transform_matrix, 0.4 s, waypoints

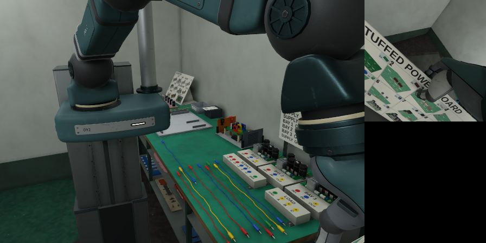R 719 224 1303, -26 -9 -96, 91 31 -27, 29, tips 15 25 124, 21 69 125, 4 69 125. Base. Camera 852 40 1527, -91 25 -33, 27 96 -3
matrix: -0.320 0.912 -0.256 0.719 0.947 0.306 -0.094 0.224 -0.007 -0.273 -0.962 1.303; gripper: 0.029; thumb: 0.015 0.025 0.124; index: 0.021 0.069 0.125; middle: 0.004 0.069 0.125
base: 0.000 0.000 0.000

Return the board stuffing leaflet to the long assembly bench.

matrix: -0.320 0.912 -0.257 0.719 0.947 0.306 -0.095 0.224 -0.008 -0.274 -0.962 1.303; gripper: 0.019; thumb: 0.015 0.030 0.124; index: 0.021 0.065 0.125; middle: 0.004 0.064 0.125
